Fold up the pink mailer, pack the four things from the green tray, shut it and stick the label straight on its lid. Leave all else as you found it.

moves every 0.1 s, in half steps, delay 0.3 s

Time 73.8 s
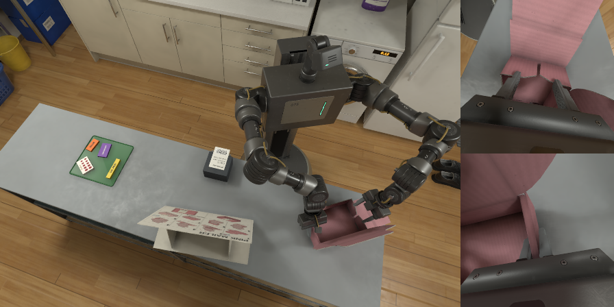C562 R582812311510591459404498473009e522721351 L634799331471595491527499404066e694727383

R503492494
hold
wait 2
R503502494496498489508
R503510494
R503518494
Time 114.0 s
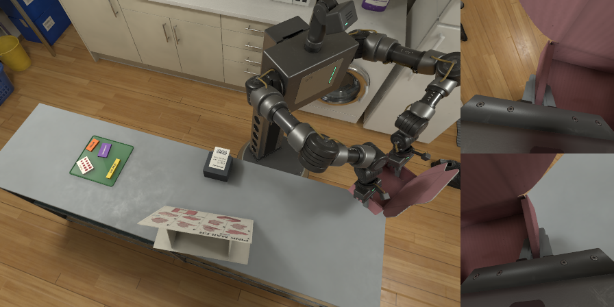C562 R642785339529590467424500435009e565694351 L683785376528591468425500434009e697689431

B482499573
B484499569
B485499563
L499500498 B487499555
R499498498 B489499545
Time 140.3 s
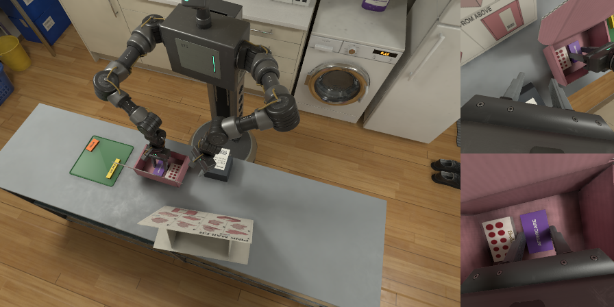C562 R405813395491595470405501531049e366717444 L456778375461592491445485582050e540689387

R500500500
R500496500
R500476500
R500448500e497460502
R500420500e494438506
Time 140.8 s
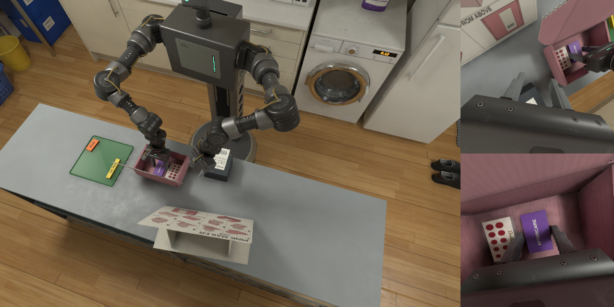C562 R405813395490595471405500531058e367717444 L456778375461592491445485582050e540689387

R497406502e490430511
R474408511500502500500e474428522
R447420520502502499497e450440537
R410452532502504499500e422462553
R386482542500504500500
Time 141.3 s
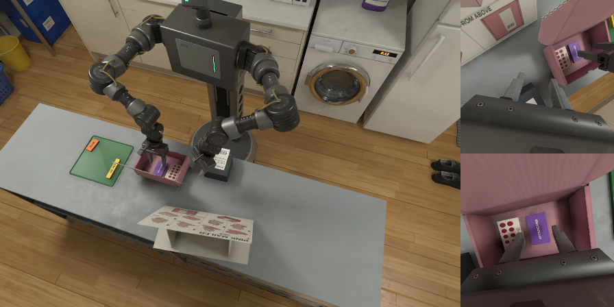C562 R404798395490595470405500531058e365706445 L456778375461592492445485582050e540689387

R372500548500504500500
R374502547500504500500
R376500546500506500500
R374500547500506500497e421500591
R375500548500504500500
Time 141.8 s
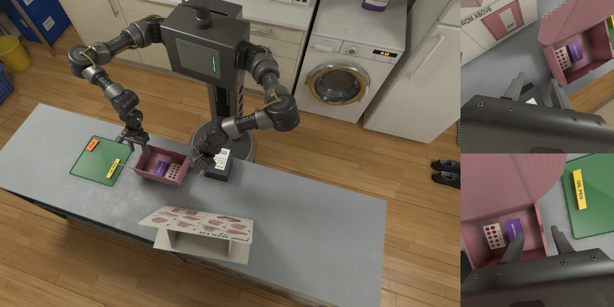C562 R381787403490595471406500534055e346697459 L456778375461592492445485582050e540689387

R374500547500504500500
R374500547500506500500
R379502546501506502500
R382510544501504502500e464510577
R387518541500504500497e473512565
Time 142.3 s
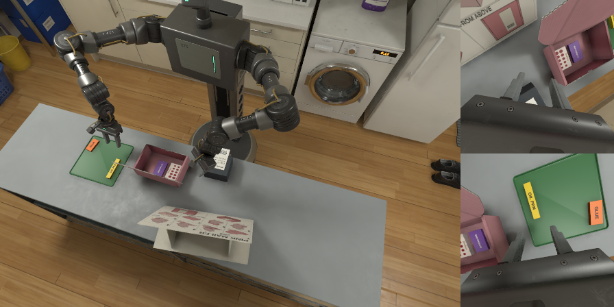C562 R348787416489595471407501537052e325699483 L456778375461592491445485582050e540689387

R399532537500504500500
R418542530500504500500
R445540521
R470530513
R489516504
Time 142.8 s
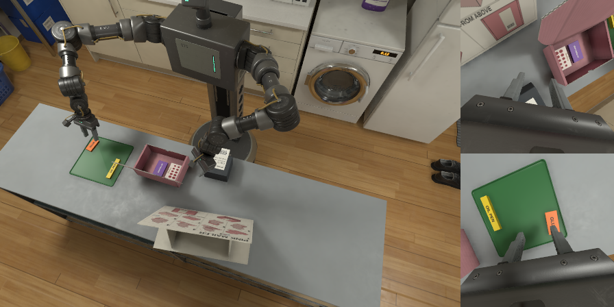C562 R318791427488595472409501541049e316703502 L456778375461592491445485582050e540690387

hold
hold
hold
R500528500
R497554499500502500500
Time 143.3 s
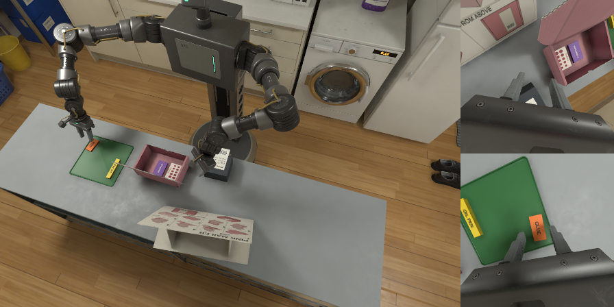C562 R310798430487595472409500542049e315707505 L456778375461592491445485582050e540689387

R497558499
R499544498
R501536502
R501528502
R500516500
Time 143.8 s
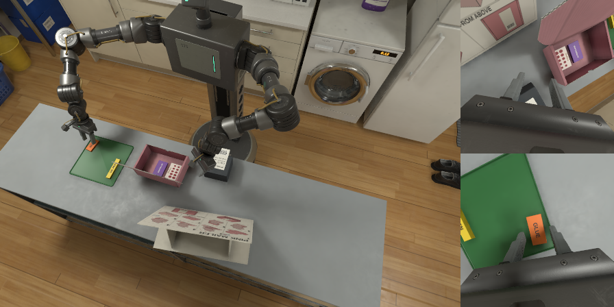C562 R310806430487595472410500543049e315711503 L456778375461592491445485582050e540689387

R500506500
hold
R501498502500500500494
hold
R500500500500500500494
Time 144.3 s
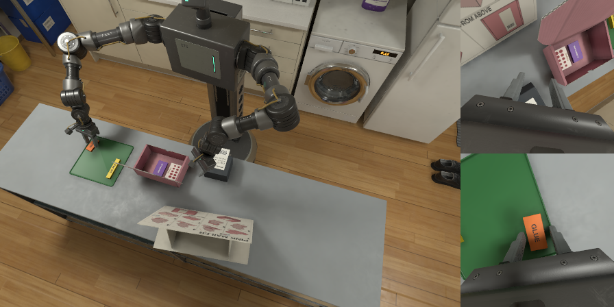C562 R310813430487595472410500543049e315715502 L456778375461592491445485582050e540689387

R500500500500500500494
R500500500500500500494
R500500500500500500494
R500500500500500500494
hold
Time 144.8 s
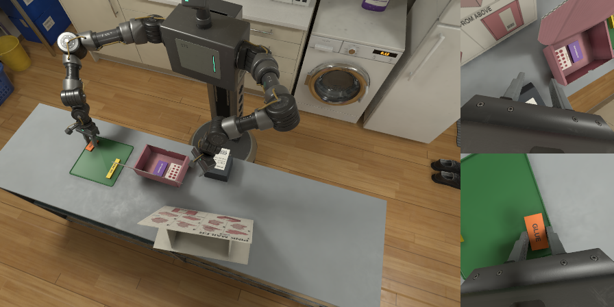C562 R310813430487595472410500543037e315715502 L456778375461592491445485582050e540689387

R500500500500500500494
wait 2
R506470499
R513438495
R531412489e503448501
R550406482500498500500e509440488
R573412473501496502500e514446473
